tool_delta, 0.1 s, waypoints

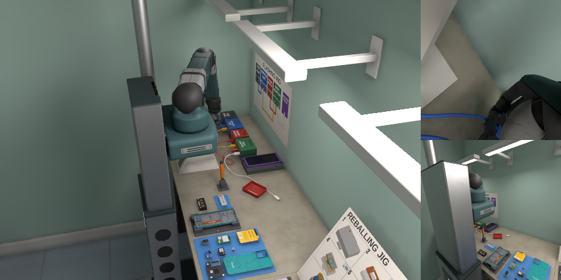R 11 1072 1934, 29 95 7, -22 0 98, 0, tips 19 41 105, 20 49 106, 6 45 63. Base. Camera 1095, -1 52 85, 100 3 0

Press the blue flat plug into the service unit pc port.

R492502502500501501501t502518489i503485490m500500500 B500500500
